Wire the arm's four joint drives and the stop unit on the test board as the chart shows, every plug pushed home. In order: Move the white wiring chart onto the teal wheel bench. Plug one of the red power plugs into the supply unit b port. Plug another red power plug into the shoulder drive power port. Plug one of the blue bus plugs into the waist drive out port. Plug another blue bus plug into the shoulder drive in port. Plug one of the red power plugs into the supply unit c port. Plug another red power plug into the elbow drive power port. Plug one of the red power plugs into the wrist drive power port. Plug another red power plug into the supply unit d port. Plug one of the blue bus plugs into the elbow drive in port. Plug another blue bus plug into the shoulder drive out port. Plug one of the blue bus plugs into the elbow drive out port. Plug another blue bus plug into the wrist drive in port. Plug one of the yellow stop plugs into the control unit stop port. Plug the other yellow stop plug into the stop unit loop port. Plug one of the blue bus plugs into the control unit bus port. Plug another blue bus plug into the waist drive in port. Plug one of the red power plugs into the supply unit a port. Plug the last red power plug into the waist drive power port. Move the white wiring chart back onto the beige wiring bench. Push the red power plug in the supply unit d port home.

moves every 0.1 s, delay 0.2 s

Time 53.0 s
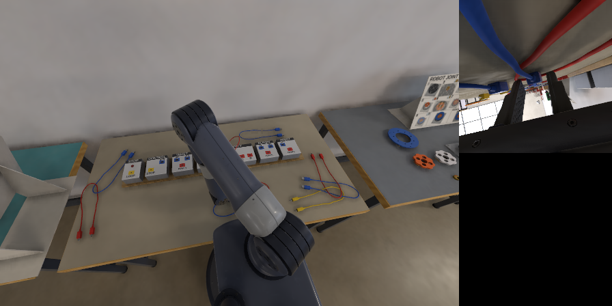C555 R540695331581550530465499594030e479583327 E490554

hold
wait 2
R499493499
R496482499
R490474499498496504500
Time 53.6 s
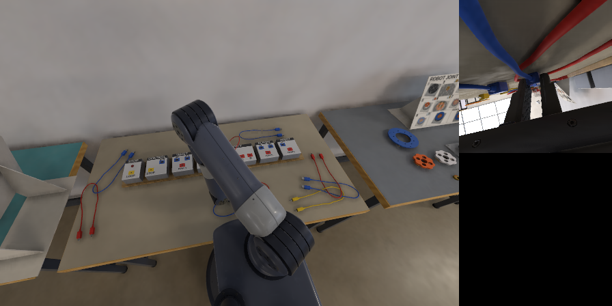C555 R540695331581550530465499594015e479583327 E490554

R482470498496491509500
R476469497495488512500
R473472496493487512500
R471475495492487512500
